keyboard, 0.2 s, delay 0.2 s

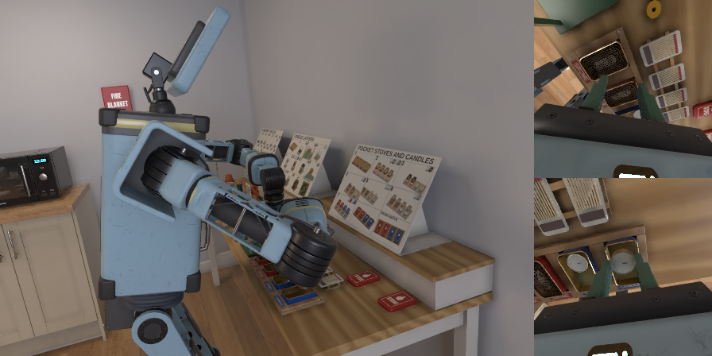R 53 522 910, 0 100 0, 34 0 -94, 37. L -12 478 1136, -1 100 0, 95 0 -31, 46. Base. Camera 1386, -2 23 97, 99 10 0

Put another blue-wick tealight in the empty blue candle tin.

R> f9 x3
